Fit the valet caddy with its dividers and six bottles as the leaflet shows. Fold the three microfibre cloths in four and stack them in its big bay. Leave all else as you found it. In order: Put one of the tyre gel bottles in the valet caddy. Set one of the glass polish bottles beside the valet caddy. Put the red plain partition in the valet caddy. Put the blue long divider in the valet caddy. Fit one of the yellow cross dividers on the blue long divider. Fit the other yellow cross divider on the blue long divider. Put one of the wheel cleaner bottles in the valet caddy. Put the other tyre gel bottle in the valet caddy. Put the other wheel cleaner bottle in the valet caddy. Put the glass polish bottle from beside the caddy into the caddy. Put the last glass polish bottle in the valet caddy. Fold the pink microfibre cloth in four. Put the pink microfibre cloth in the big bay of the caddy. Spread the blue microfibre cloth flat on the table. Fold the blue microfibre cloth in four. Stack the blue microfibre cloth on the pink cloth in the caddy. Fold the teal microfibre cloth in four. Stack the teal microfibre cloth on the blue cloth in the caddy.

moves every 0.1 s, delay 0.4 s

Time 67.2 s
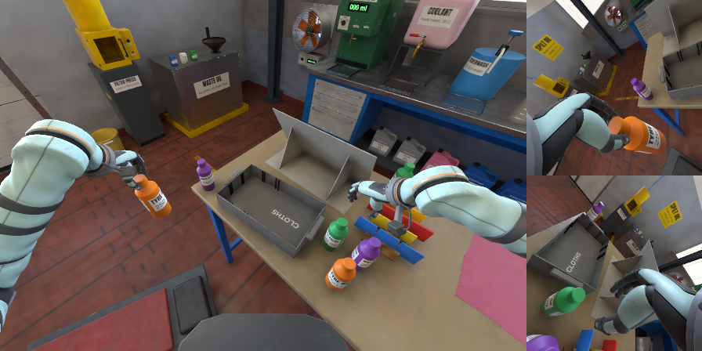C546 R563609328510599507454498589047t512510604i517569605m503569605e627571257 L419593335500600500509500400022t513478604i517442605m504444605e380593268 E500545

R519495501498515503500e502493495
R519496501499515502500e503492494
R519497501499515502500t500501500
R519499501499515502500i500499500m500499500 L500498499t502482495i500514496m500505498
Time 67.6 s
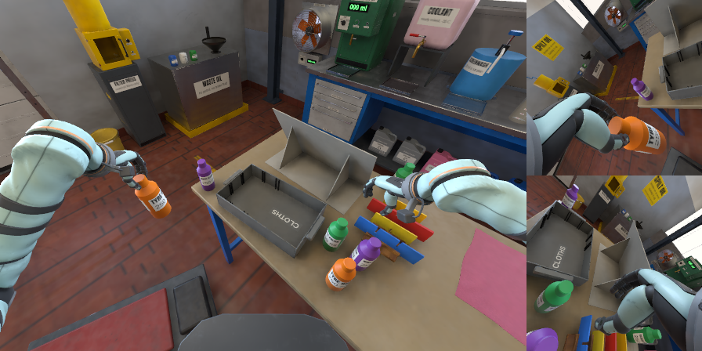C546 R570607329505600503473499596047t512510604i517569605m503569605e629567254 L419593335500600500509500400022t513478604i517442605m504444605e380593268 E500545

R519499501500515501500
R519500501500515500500
R518501501500515500500t500501500
R519502501500515499500i500499500m500499500
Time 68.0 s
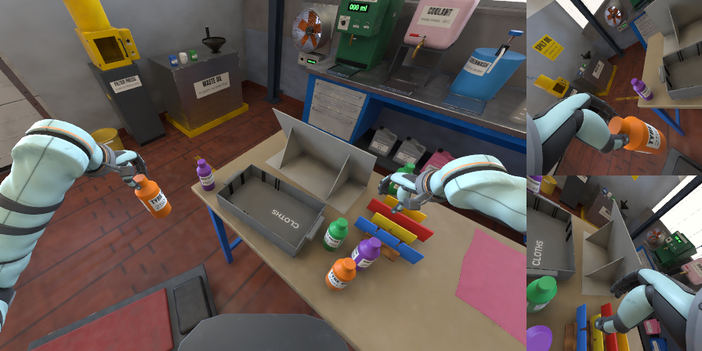C546 R578606330501600500496500600046t513510604i517569605m503569605e630564251 L419593335500600500509500400022t513478604i517442605m504444605e380593268 E500545

R519502501500515499500 Lt502483495i499513496m500504498
R518501500500515500500t500505500i500497500m500498500
R519502500500515500500t500501500i500499500m500499500
R519502501500515499500t500505500i500497500m500498500
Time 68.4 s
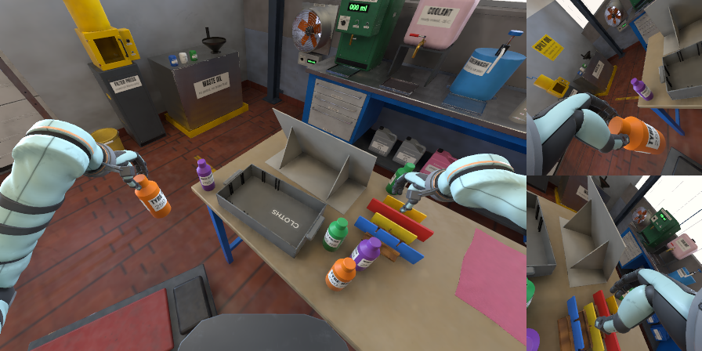C546 R587606331499600499519501598045t513511604i517568605m503568605e630562250 L419593335500600500509500400022t513478604i518442605m504444605e380593268 E500545

R518501501500515499500t500499500i501500500m500499500 Lt502481494
R516501501500514499500
R514502500500512499500i500501500 Li499514496
R511501500501509500500
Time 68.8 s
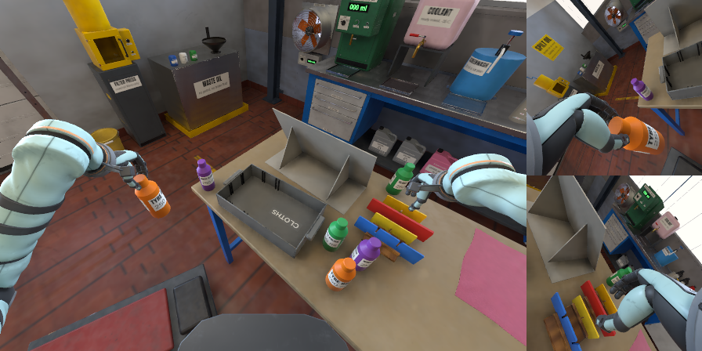C546 R596608332499600499544501590040t513514604i517566605m503566605e630561250 L419593335500600500509500400022t513478604i518442605m504444604e380593268 E500545

R508499499501506500500 Lt502480494m500505499
hold
R501499499500501500500
R500499499 Lt502482495
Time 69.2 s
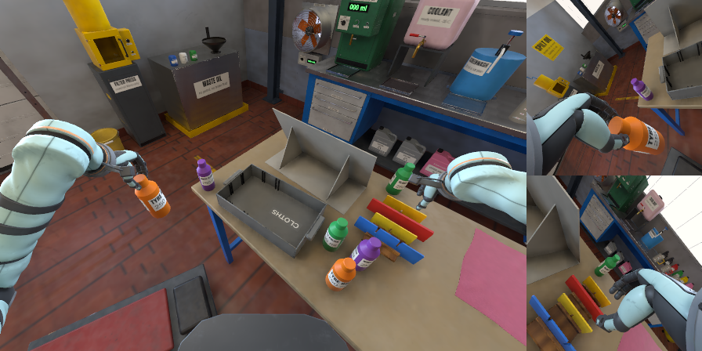C546 R603609332500600499561501579040t513513604i518566605m503565605e630561251 L419593335500600500509500400022t513478604i517442605m503444604e380593268 E500545

Lt502483495i500514496
Lt501485495i500513496m501504498 B501500501
Lt501485496i500512497 B506497511
B515492526
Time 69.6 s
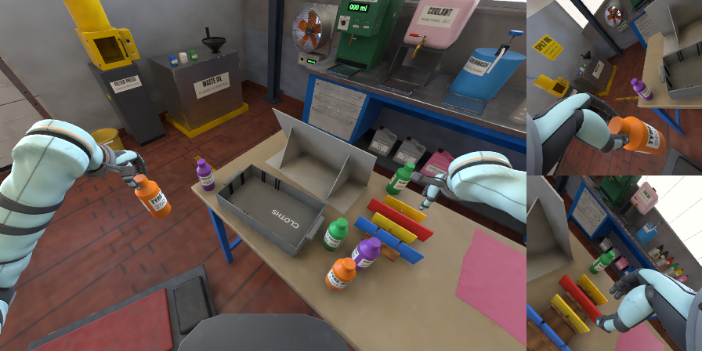C546 R605609333500600500564501576040t513513604i518566605m503565605e630561251 L419593335500600500509500400022t513478604i517442605m503444605e380593268 E500545

Lt502483495i499513497 B521490537
R503502505499500500500 Lt502482494i499513496 B520490535
Lt502482495 B512494521
Lt502483495m500504499
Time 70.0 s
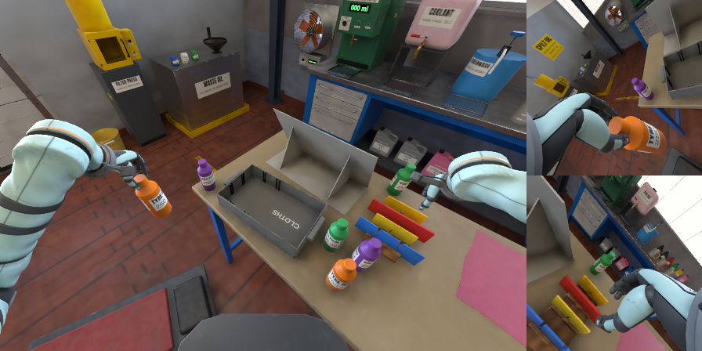C546 R605609333500600500564500576040t513513604i518566605m503565605e631561252 L419593335500600500509500400022t513478604i518442605m504444605e381593269 E500545

hold
hold
hold
hold
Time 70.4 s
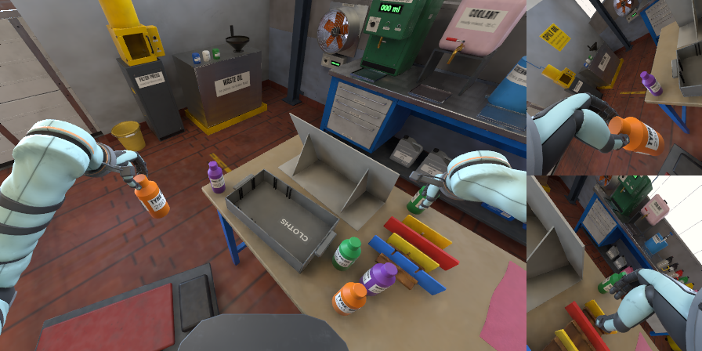C547 R605610332499600498564502576040t513513604i518566605m503565605e629561249 L419594334499600499509499400022t513478604i517442605m504444605e379593265 E500545

hold
hold
hold
hold
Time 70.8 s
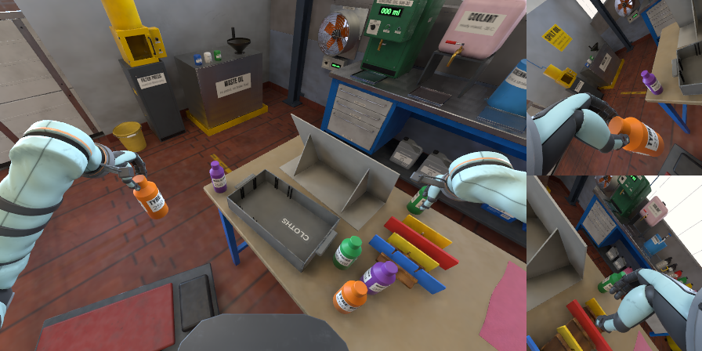C546 R605608333500600500564500577040t513513604i518566605m503565605e631561253 L419593335500600501509501400022t513478604i517442605m504444605e381593270 E500545

hold
R499498498
hold
hold
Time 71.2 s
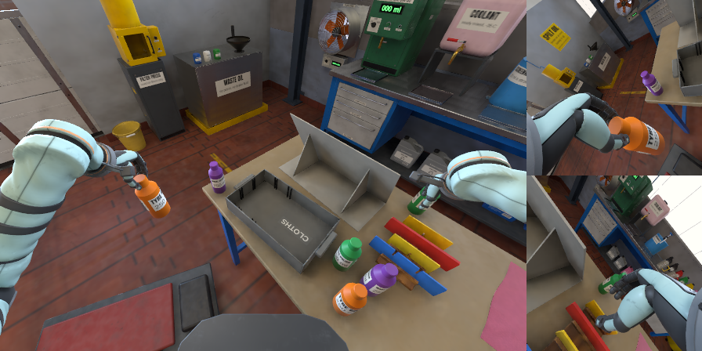C547 R605610332500600499564501577040t513513604i518566605m503565605e630561250 L419594335500600500509500400022t513478604i517442605m504444605e380593267 E500545

hold
hold
hold
hold
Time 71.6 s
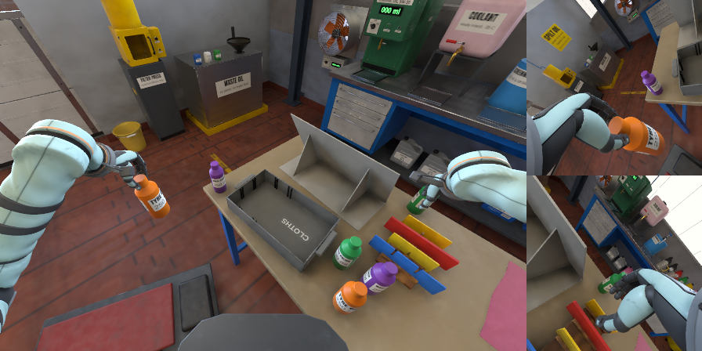C546 R605609333500600499564501576040t513513604i518566605m503565605e630561252 L419593335500600500509500400022t513478604i517442605m504444605e380593268 E500545

Lt501484496i500512497
hold
Rt500501500i500499500
R502501498
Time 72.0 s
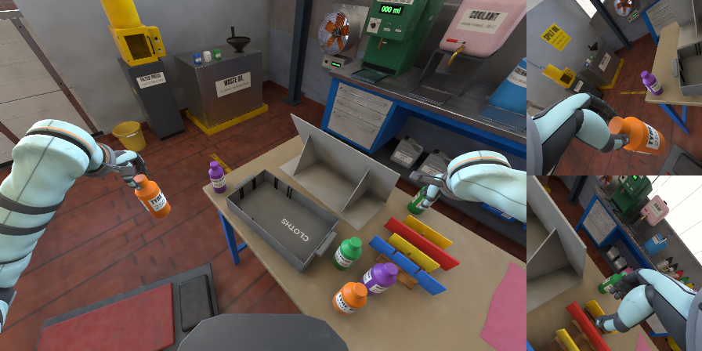C546 R605609333500600499564501576040t513513604i518566605m503565605e630561251 L419593335500600500509500400022t513478604i517442605m504444605e380593268 E500545

R504505496500501500500 Lt502486496i499511497m500503499
R506510494500502500500
R508513493500503500500m500499500 Lt502487497i499510497
R510515492501503500500t500501500i500499500 L500498499
